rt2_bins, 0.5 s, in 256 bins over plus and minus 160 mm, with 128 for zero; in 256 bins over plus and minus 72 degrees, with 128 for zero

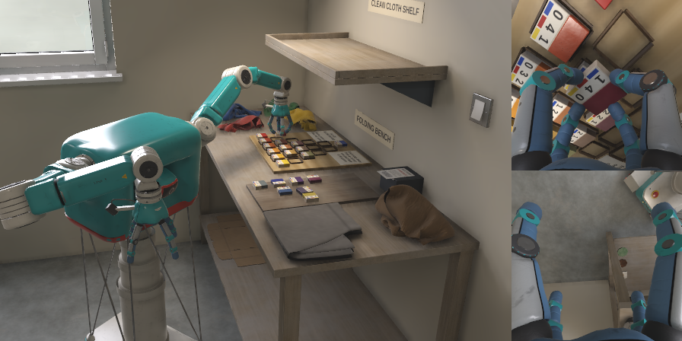R 418 -318 956, 0 1 -100, 0 100 1, 126, tips 0 -73 123, 72 0 123, 0 72 123, -72 0 123. L 45 838 873, 1 0 -100, -69 72 -1, 41, tips 0 27 123, 27 0 123, 0 -28 123, -27 0 123. Base. Camera 1274 -1111 1623, -53 76 -38, 82 58 1

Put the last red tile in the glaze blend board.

0 128 128 128 128 128 128 0 128 128 128 128 128 128 128 128 128 128 128 128 102 150 116 128 128 135 202 128 128 128 128 128 128 128 128 128 128 128 128 128 128 128
